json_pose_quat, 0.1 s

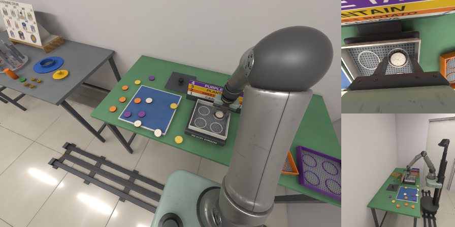R 483 68 82, 0 0 -100, 0 -100 0, 57. Base. Camera -1 175 688, 53 20 -83, 36 -93 0
{"arm": {"position": [0.483, 0.068, 0.082], "rotation": [0.000, 1.000, 0.000, -0.001], "gripper": 0.057}, "base": [0.000, 0.000, 0.000]}

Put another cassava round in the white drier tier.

{"arm": {"rotation": [-0.001, 1.000, 0.000, -0.001]}}
